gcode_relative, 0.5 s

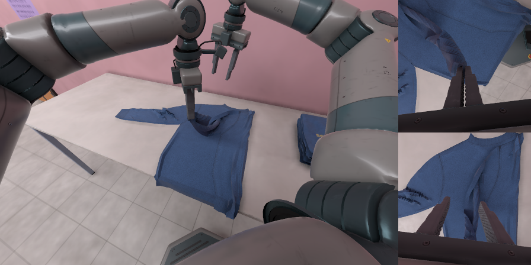R 633 -367 1103, 16 3 -99, -84 -51 -15, 60. L 478 -159 1052, 0 0 -100, -98 21 0, 4. Base. Head -24 46. Camera 129 -36 1343, 63 -28 -72, -41 -91 0

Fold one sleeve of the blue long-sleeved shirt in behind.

T2 G91 G1 X-80.4 Y-23.4 Z-13.4 A0.9 B1.9 C-13.3 S5.7
